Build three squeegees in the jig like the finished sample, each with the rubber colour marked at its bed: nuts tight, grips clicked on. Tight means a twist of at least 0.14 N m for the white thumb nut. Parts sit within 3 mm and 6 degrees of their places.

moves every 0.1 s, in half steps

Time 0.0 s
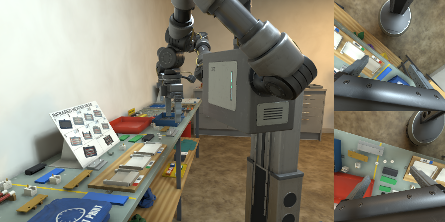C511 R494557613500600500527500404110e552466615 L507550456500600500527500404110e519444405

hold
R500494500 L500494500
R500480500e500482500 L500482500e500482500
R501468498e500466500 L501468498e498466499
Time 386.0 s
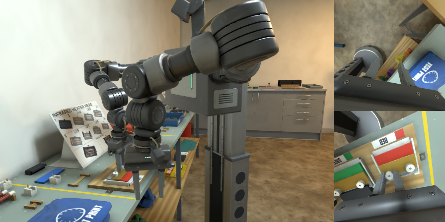C511 R452607475500600500465500406021e419507516 L491585383500600500401500486048e539491357

hold
hold
R500502500500522500504
R500502500500550500500
R500502500500582500500
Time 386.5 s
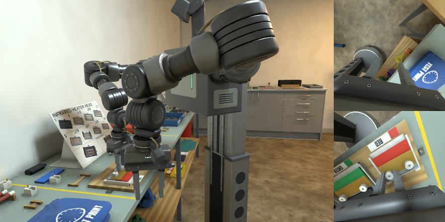C511 R452607475500600500445500417021e419508517 L491585383500600500401500486048e539491357

R502502501500602500500
R502502501500614500500
R502502501500614500500e497512507
R500502500500616500500e501498498
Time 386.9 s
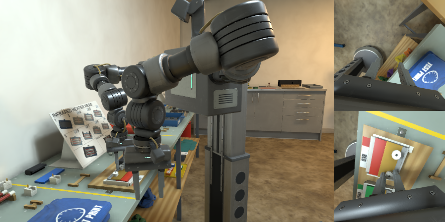C511 R452607475500600500402500481021e419512518 L491585383500600500401500486048e539491357

R502502501500616500500
R502502501500616500500e497508507
R502502501498616499500e501498498
R502502501500616500500
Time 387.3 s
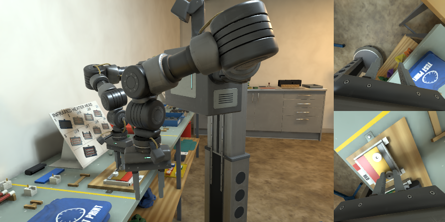C511 R452607475500600500420500559021e418512519 L491585383500600500401500486048e539491357

R502502501500614500500e498506504
R502502501500616500500e501498498
R502502501500614500500e502496496
R502502501498614499500
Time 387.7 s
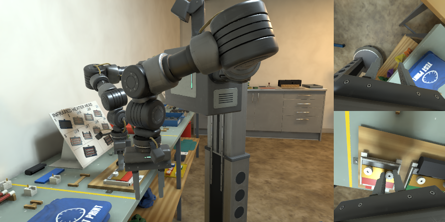C511 R452607476500600500489500599021e419512518 L491585383500600500401500486048e539491357

R503502499498614499500e500502500
R503502499500614500500e503496495
R503502499500614500500
R503502499498616499500e500500500
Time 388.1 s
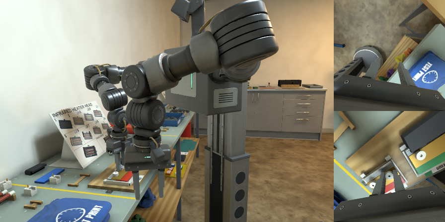C511 R452607476499600500565501576021e419512519 L491585383500600500401500486048e539491357

R503502499498616499500e498492499
R501502498498614499500
R501502498500614500500e500500500
R501502498500614500500e502492496
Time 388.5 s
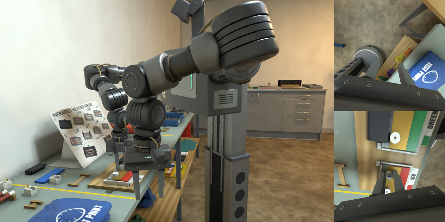C511 R452607476500600500600500504021e419512518 L491585383500600500401500486048e540491357

R501504498500614500500
R501502498500596500500
R500502500498572499515
R500502500498520499508
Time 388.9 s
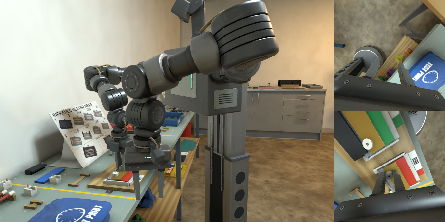C511 R452607476500600500585500447029e418514519 L491585383500600500401500486048e539491357

R500502500500470500500e503494495
R500500500500426500500
R500500500499402502500
R500500500500392500500e502474492
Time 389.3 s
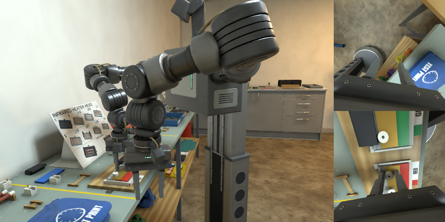C511 R452607476500600500600500498029e419512518 L491585383500600500401500486048e539491357

R500500500500388500500
R500498500500388500500
R500498500500390500500
R500500500500390500500e504478491 Le501500498
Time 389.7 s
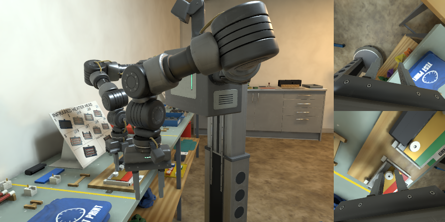C511 R452607475500600500571500570029e419507516 L491585383500600500401500486048e540491357

R500500500500390500500
R500500500500388500500
R500500500500388500500e508480488
R500498500500390500500
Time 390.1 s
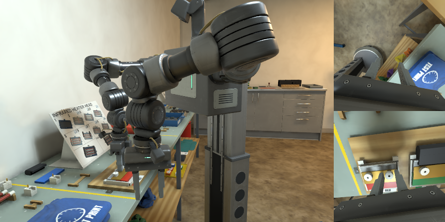C511 R452607475500600500500500600029e420503514 L491585383500600500401500486048e539491357

R499498502500390500500
R502500501500390500500e508476488
R502500501500388500500
R500500500500388500500
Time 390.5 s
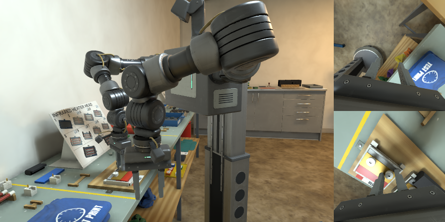C511 R452607475500600500429500571029e422498512 L491585383500600500401500486048e539491357

R500500500500390500500e500498500
R500500500500390500500
R500500500500390500500e496502505
R499498502500388500500
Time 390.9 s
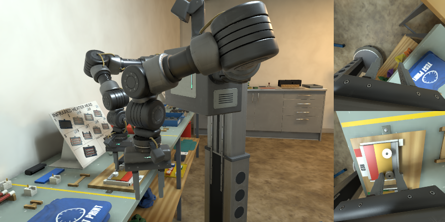C511 R452607475500600500400500500029e423497511 L491585383500600500401500486048e539491357

R499500502500390500500
R500500500500390500500e499506502
R501500498501390498500
R500500500501390498500e500502500
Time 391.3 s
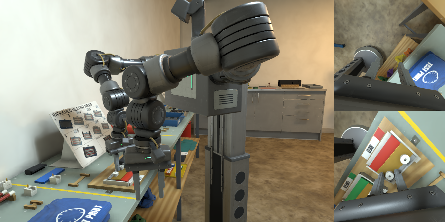C511 R452607475500600501430501429029e423498511 L491585383500600500401500486048e540492357

R499498502500388500500e500502500
R502500501500390500500
R499500502500396500486
R500500500500426500500
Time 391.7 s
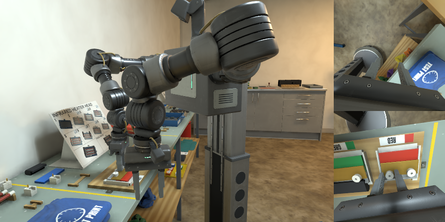C511 R452607475500600500497500400022e423496510 L491585383500600500401500486048e539491357

R500500500500460500500
R502500501500484500500
hold
R502500501500500500493
R502500501500500500504
hold
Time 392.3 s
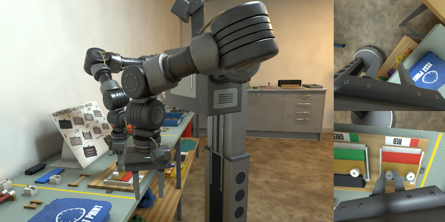C511 R452607475499600500509500400021e424495510 L491585383500600500401500486048e539491357

hold
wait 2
R502500501501524498500
R502500501501550498500
R502500501500580500500
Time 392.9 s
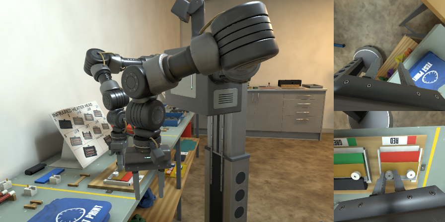C511 R452607476500600501493501400021e423496510 L491585383500600500401500486048e539491357

R502500501500602500500
R502500501500614500500
R502500501498616499500
R500500500498614499500e491520514 Le500502500
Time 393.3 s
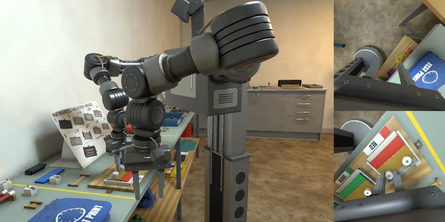C511 R452607476500600500426500433021e421501513 L491585383500600500401500486048e539491357

R501500498500614500500
R501500498500614500500
R500500500500614500500
R500500500498614499500
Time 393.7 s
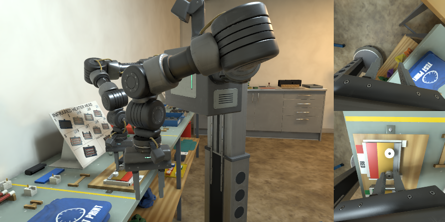C511 R452607476500600500400500508021e420506516 L491585383500600500401500486048e540492356

R500500500500614500500e496520509
R500500500500614500500
R500500500500612500500
R500500500500614500500
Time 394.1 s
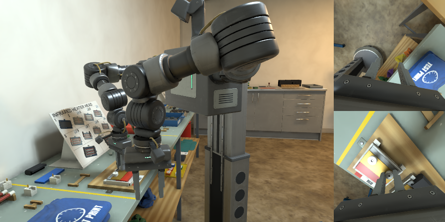C511 R452607476501600500438501578021e419510518 L491585383500600500401500486048e540491356

R500500500500614500500e500520504
R500500500500614500500e501500498
R500500500500614500500e503494495
R500500500500614500500
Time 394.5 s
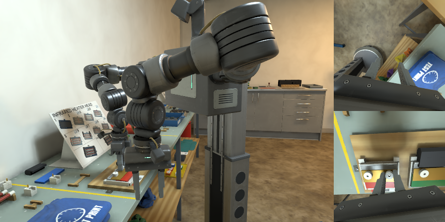C511 R452607475500600500513500599021e418512518 L491585383500600500401500486048e540492356

R500500500500614500500e498504504
R500500500500614500500e503494495
R499500502500614500500
R499500502500614500500e499504502
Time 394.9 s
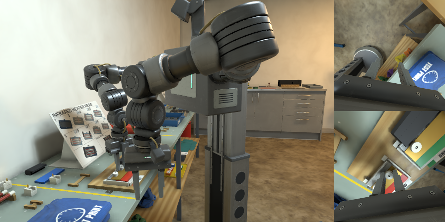C511 R452607475500600500582500558021e418512519 L491585383500600500401500486048e539491356

R500500500500614500500e503494493
R500500500500614500500
R500500500500610500500e499506502
R501500503500596500500
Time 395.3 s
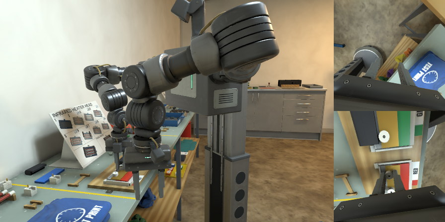C511 R452607475500600500598500481021e418513519 L491585383500600500401500486048e540492356

R501500503500570500515
R502500501500520500508
R500500500500468500500
R500498500500426500500
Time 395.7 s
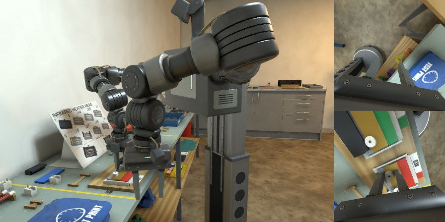C511 R452607476499600500593500463029e418514519 L491585383500600500401500486048e540492356

R500498500500402500500e501476494
R500500500500390500500 Le497494501
R500500500500390500500
R500498500500388500500
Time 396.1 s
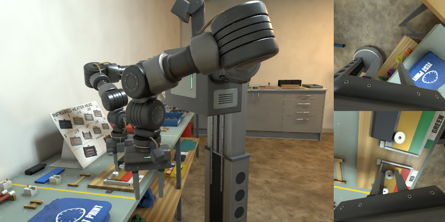C511 R452607475500600499594501535029e419509517 L491585383500600500401500486048e539491357

R502500501500390500500
R500500500500388500500
R500500500500388500500e507476490
R500498500500390500500
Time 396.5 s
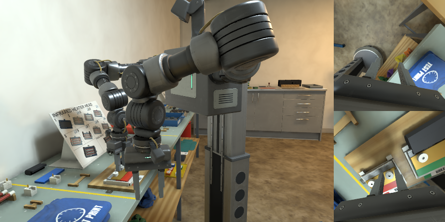C511 R452607475500600499541500591029e420506516 L491585383500600500401500486048e539491357

R502498501500390500500
R500500500500390500500
R500500500500390500500e509476486
R499498502500390500500
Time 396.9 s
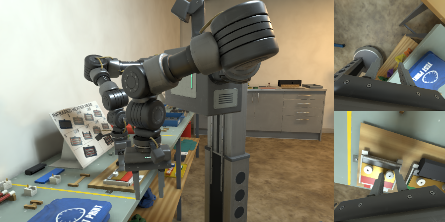C511 R452607475500600500464500593029e421501514 L491585383500600500401500486048e539491357

R502498501500390500500
R500500500500388500500
R499500502500388500500
R500498500498388499500e499498502
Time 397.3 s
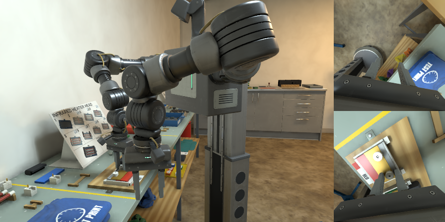C511 R452607475500600500408500539029e423497511 L491585383500600500401500486048e539491357

R500498500500390500500
R500500500500390500500e501500498
R499500502500390500500e500498500
R502500501500388500500
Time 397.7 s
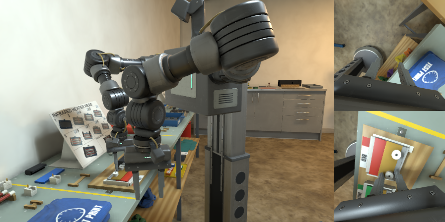C511 R452607475500600500408500462029e423497511 L491585383500600500401500486048e539491357

R500500500500390500500e500504500
R500500500500390500500
R499500502500390500500e500498500
R499498502500388500500e499504502
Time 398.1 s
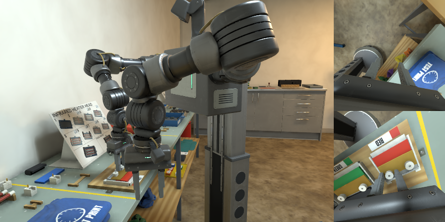C511 R452607476500600500462500408029e423497511 L491585383500600500401500486048e539491357

R503500499500394500486
R500500500500424500500
R498498499500460500500
R500500500500486500500
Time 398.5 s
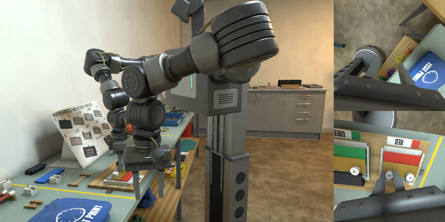C511 R452607476500600500515500401021e423496511 L491585383500600500401500486048e539491357

hold
hold
R502500501500500500494
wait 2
R500500500501522498500
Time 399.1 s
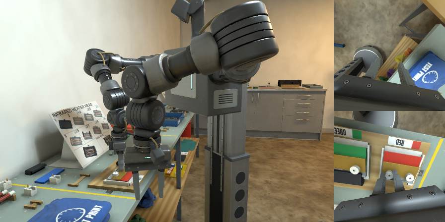C511 R452607475499600500516500401020e423496510 L491585383500600500401500486048e539491357

R500500500501550498500
R502500501500582500500
R502500501500602500500
R502500501500614500500
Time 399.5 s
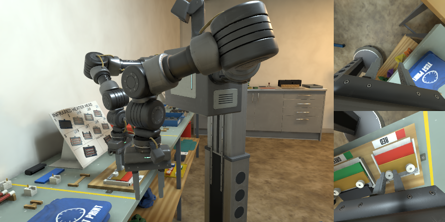C511 R452607476500600501457501410020e422499512 L491585383500600500401500486048e539491357

R502500501500616500500
R500500500500616500500e492518512
R500500500500618500500
R500500500500616500500
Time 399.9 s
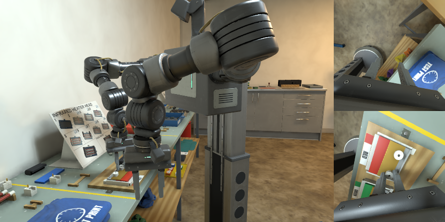C511 R452607476500600501404500471020e420504515 L491585383500600500401500486048e539491357

R500500500500616500500
R500500500500618500500
R500500500500616500500e496520509
R500500500500616500500
